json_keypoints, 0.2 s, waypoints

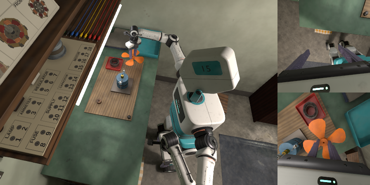R 371 -596 1019, 1 0 -100, -81 -59 0, 37. L 273 240 1080, 0 0 -100, 0 -100 0, 128. Base. Camera 484 462 2103, -10 -53 -84, -99 9 6
{"right": {"points": [370.3, -595.2, 1139.1, 393.8, -578.8, 1019.2, 348.0, -612.2, 1019.0]}, "left": {"points": [272.7, 240.1, 1200.1, 272.7, 166.1, 1080.0, 272.5, 314.1, 1080.1]}, "base": [0.0, 0.0, 0.000]}

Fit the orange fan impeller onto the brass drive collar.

{"right": {"points": [390.9, -555.6, 1167.8, 409.8, -541.0, 1047.8, 372.9, -570.7, 1047.7]}, "left": {"points": [272.2, 240.2, 1200.1, 272.3, 166.2, 1080.1, 272.1, 314.2, 1080.1]}, "base": [-0.1, 0.0, 0.000]}
